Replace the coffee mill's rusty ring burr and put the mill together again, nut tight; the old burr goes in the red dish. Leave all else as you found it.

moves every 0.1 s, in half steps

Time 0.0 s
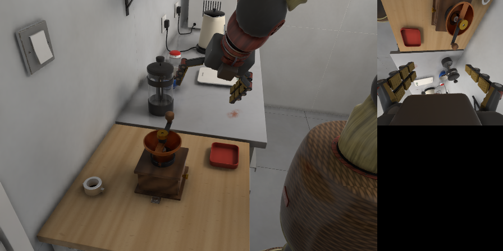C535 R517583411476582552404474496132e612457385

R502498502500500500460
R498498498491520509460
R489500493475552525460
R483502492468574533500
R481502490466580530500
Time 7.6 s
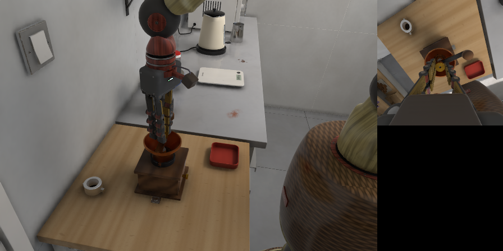C535 R490605396500600500556500583026e573471390

R504496502498382500500
R504496502498380500500
R504496502498380500500
R504496502498382500500
R504496502498382500500
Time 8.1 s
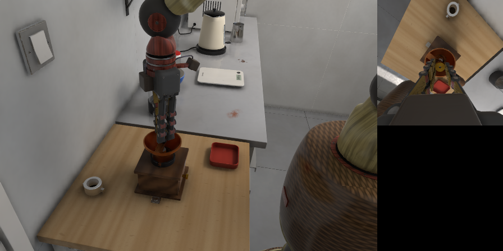C535 R490605396500600500450500586026e574471390

R504496502500382500500
R504496502500382500500
R504496502500380498500
R504496502500380498500
R504496504498382500500
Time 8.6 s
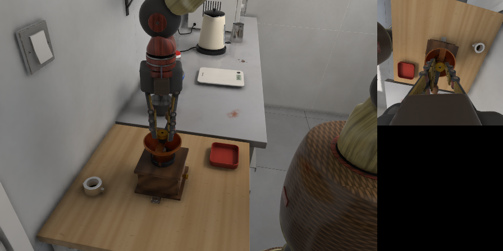C535 R490605396500600500402500481026e574471390

R504496504498382500500
R504496504500380500500
R504496504500380500500
R504496504500390500500
R504496502500432500500
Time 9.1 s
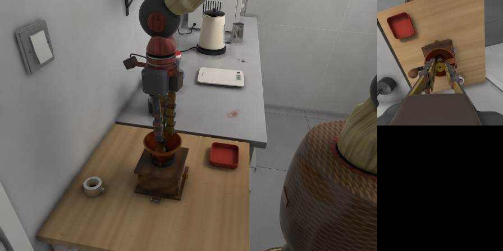C535 R490605396500600500468500405026e574471390

R502496502500476500500
R502496502500496500500
hold
R502496504500500500510
R502496504500500500508
hold
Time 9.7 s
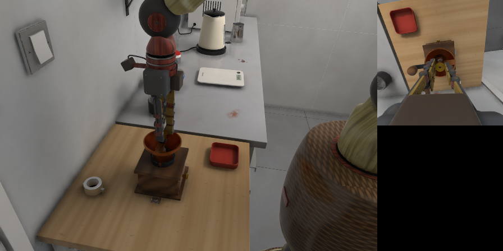C535 R490605396500600500473500404026e574471390

hold
hold
hold
R504498500500508500500
R504498500500550500500
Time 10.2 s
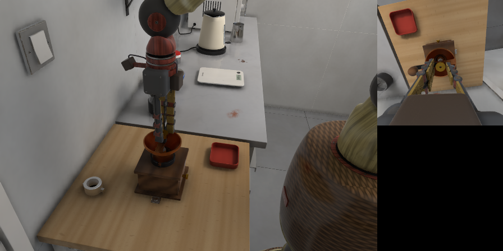C535 R491605396501600500465500406034e574471390

R502496500500596500500
R502496502502616500500
R502496502502618500500
R502496502502618500500
R502496502500618500500
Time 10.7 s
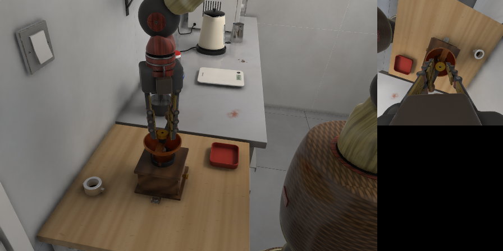C535 R490605396501600500403501475034e574471390

R502498502500618502500
R502498502502620500500
R504496500502620500500
R502496500502618500500
R504496502500618500500
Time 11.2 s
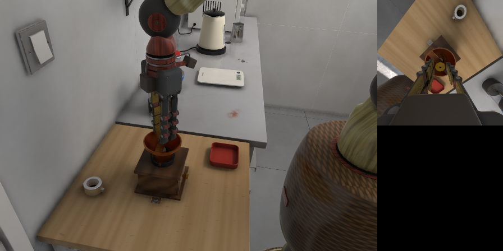C535 R490605396500600500436500577034e574471390

R502498502500618500500
R502498502500618500500
R502496502502618500500
R504496502502620500500
R504496502500620502500
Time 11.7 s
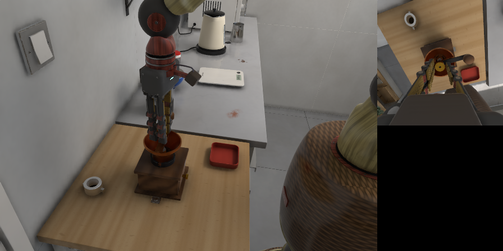C535 R490605396501600500552500586034e574472390

R504496502500618502500
R502496502500618500500
R502498500500618500500
R502498500500618500500
R504498502502618500500
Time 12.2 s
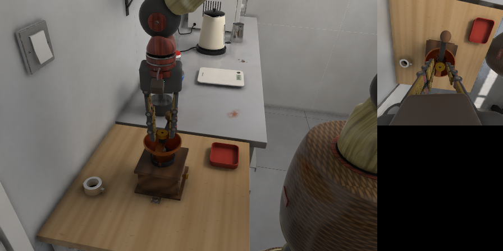C535 R490605396500600500600500491034e574472390

R504496502502620500500
R502496500500620500500
R502496502500618500500
R502498502500618500500
R502498502502610500500
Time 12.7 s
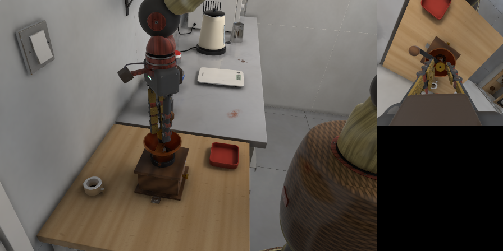C535 R490605396501600500535500406034e574472390

R504498502502568500500
R504496500500524500500
hold
hold
R502498502500500502482
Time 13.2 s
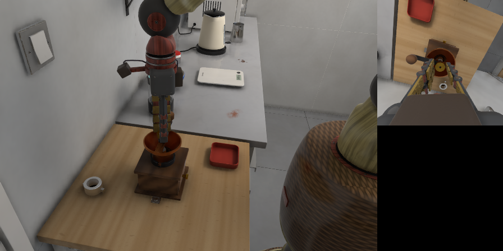C535 R490605396501600500516500401034e574472390

Re482494502
hold
hold
hold
hold
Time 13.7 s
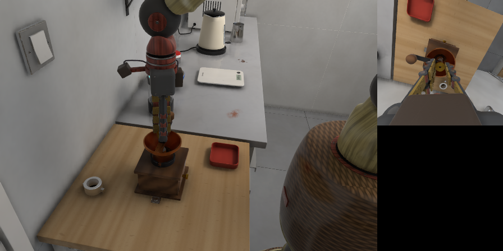C535 R490605396500600500516500401027e574471390

hold
hold
R504498502500492500500
R504498502500450500500
R504496502500406500500
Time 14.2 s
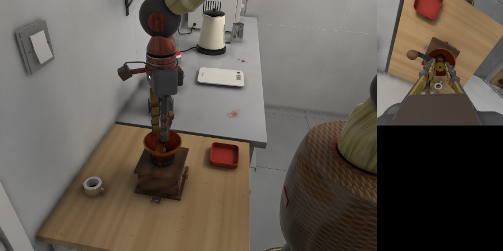C535 R490605396500600500541500409026e574471390

R504496502498386500500
R504496502498382500500
R504496502498380500500
R504496502498380500500
R502496502500382498500
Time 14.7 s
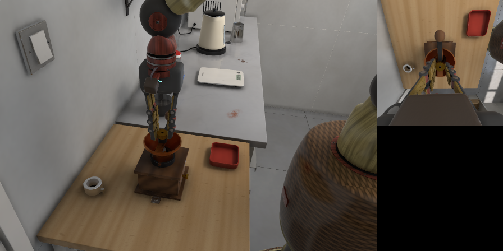C535 R490605396500600500600500496026e574471390

R502496502500382498500
R504496502498380500500
R504496502498380500500
R504496502498382500500
R504496502500382500500
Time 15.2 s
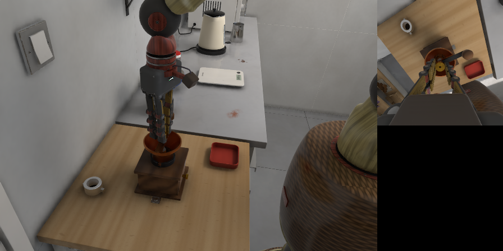C535 R490605396500600500547500588026e574471390

R504496502500382500500
R504496502498380500500
R504496502498380500500
R504496502498382500500
R504496502500382498500
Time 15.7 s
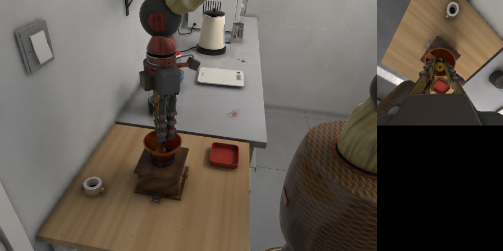C535 R490605396500600500450500586026e574471390

R504496502500380498500
R504496502498380500500
R504496502498382500500
R504496502500382498500
R504496502500380498500
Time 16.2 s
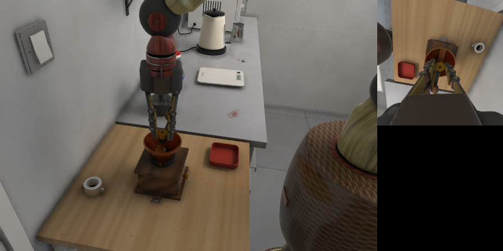C535 R490604396500600500402500481026e574471390

R504496502500380500500
R504496502498382500500
R504496502498382500500
R504496502500390500500
R504496502500430500500
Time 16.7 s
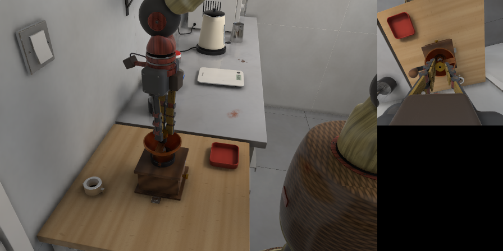C535 R490604396500600500468500405026e574471390

hold
R504496502500496500500
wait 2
R504496502500502500510
R504496502500502500508
hold
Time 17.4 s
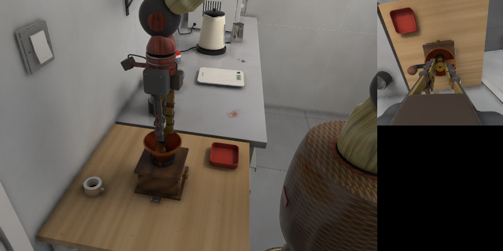C535 R490604396500600500472500404026e574471390

hold
hold
hold
R500498502500508500500
R500498502500550500500
